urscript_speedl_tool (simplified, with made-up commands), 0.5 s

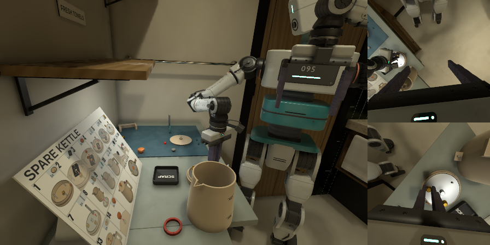R 140 417 616, 0 100 0, -75 0 -66, 18. L 359 123 503, 0 100 0, 92 0 -40, 128. Base. Camera 1261, 2 35 94, 100 -5 0

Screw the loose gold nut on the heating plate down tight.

right: speedl(in_tool([0.001, 0.001, 0.000, 0.00, 0.00, 0.00]), a=5)
right: rq_move(190)
left: speedl(in_tool([0.000, 0.000, 0.000, 0.00, 0.00, 0.00]), a=5)
left: rq_move(0)
set_base([0.000, 0.000, 0.000])
